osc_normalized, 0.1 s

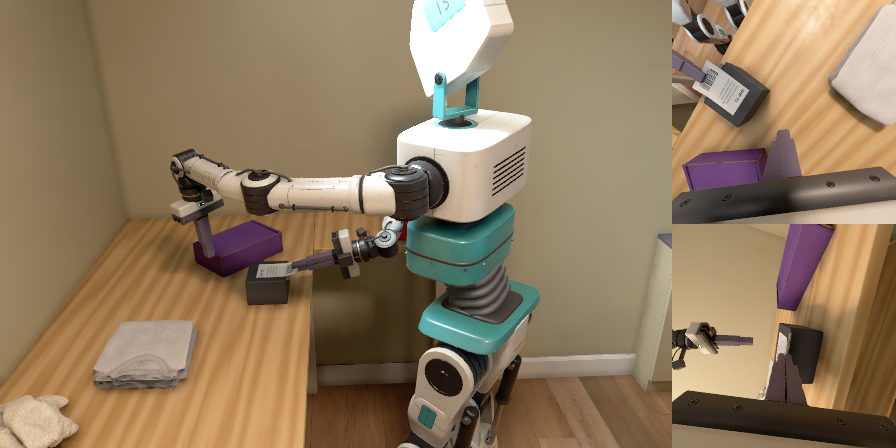R 467 134 84, 76 61 -23, -18 -14 -97, 0. L 630 299 153, -2 -11 -99, 11 99 -11, 0. Base. Camera -554 1214 873, 57 -71 -41, -79 -62 -4

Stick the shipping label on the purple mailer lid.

[0.009, 0.007, 0.046, -0.034, 0.038, 0.000, 1.00, 0.000, 0.000, 0.000, 0.000, 0.000, 0.000, 1.00, 0.000, 0.000, 0.000]
